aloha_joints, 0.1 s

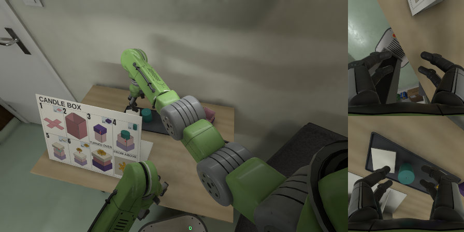R joints -21 47 31 17 39 -118 147, 647 13 98, 0 -1 -100, 6 -100 1, 66, tips 18 -41 147, 18 41 147, -18 41 147, -18 -41 147. L joints -45 -60 72 98 124 143 -63, 241 41 45, 0 0 -100, 62 -78 0, 58, tips 18 37 137, 18 -37 137, -18 -36 137, -18 36 137. Torso joints 661. Base. Camera 105 -15 719, 58 -13 -80, -21 -98 0
[-0.779, -1.042, 1.253, 1.710, 2.165, 2.489, -1.093, 0.46, 0.018, 0.037, 0.137, 0.018, -0.037, 0.137, -0.018, -0.036, 0.137, -0.018, 0.036, 0.137, -0.359, 0.822, 0.549, 0.304, 0.687, -2.059, 2.561, 0.52, 0.018, -0.041, 0.147, 0.018, 0.041, 0.147, -0.018, 0.041, 0.147, -0.018, -0.041, 0.147, 0.661, 0.000, 0.000, 0.000]

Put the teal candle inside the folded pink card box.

[-0.779, -1.041, 1.253, 1.710, 2.165, 2.489, -1.093, 0.46, 0.018, 0.037, 0.137, 0.018, -0.037, 0.137, -0.018, -0.037, 0.137, -0.018, 0.037, 0.137, -0.355, 0.803, 0.544, 0.316, 0.681, -2.035, 2.546, 0.49, 0.018, -0.038, 0.147, 0.018, 0.038, 0.147, -0.018, 0.038, 0.147, -0.018, -0.038, 0.147, 0.661, 0.000, 0.000, 0.000]
